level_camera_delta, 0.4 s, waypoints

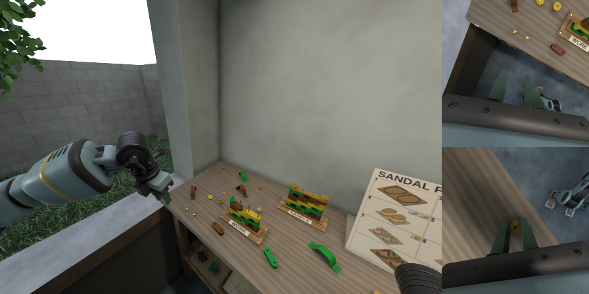R 376 518 38, 16 92 -34, -90 0 -43, 21. L -189 359 365, 10 97 23, 90 1 -43, 29. Base. Camera 548, 0 43 90, 100 0 0

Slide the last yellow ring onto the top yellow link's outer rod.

R482448529500542501480 L500500500
